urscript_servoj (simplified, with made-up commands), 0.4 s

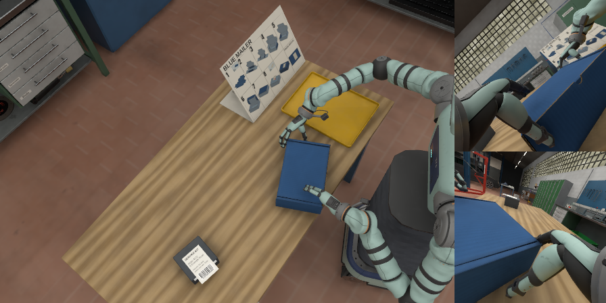R joints 51 51 -46 90 101 -44 16, 560 -117 51, -12 48 -87, 84 52 18, 81, tips 13 -10 103, 18 90 104, 3 90 105. L joints 9 34 -25 135 19 -54 51, 443 109 87, 49 -35 -80, -78 24 -58, 81, tips 13 11 103, 18 -89 104, 3 -90 105. Torso joints 217. Base. Camera 497 679 1423, 20 -45 -87, -96 -25 -10
right: servoj([0.8897, 0.8982, -0.8106, 1.5704, 1.7564, -0.7758, 0.2750])
right: rq_move(0)
right: set_thumb([0.013, -0.010, 0.103])
right: set_index([0.018, 0.090, 0.104])
right: set_middle([0.003, 0.090, 0.105])
left: servoj([0.1581, 0.5912, -0.4408, 2.3625, 0.3258, -0.9452, 0.8925])
left: rq_move(0)
left: set_thumb([0.013, 0.011, 0.103])
left: set_index([0.018, -0.089, 0.104])
left: set_middle([0.003, -0.090, 0.105])
set_torso([0.217])
set_base([0.000, 0.000, 0.0000])

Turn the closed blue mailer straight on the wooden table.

right: servoj([0.8862, 0.9007, -0.8144, 1.5796, 1.7374, -0.7661, 0.2946])
right: set_thumb([0.013, -0.010, 0.104])
right: set_index([0.018, 0.087, 0.104])
left: servoj([0.1704, 0.6100, -0.4353, 2.3481, 0.3460, -0.9267, 0.8881])
left: set_thumb([0.013, 0.010, 0.103])
set_base([0.000, 0.000, -0.0002])
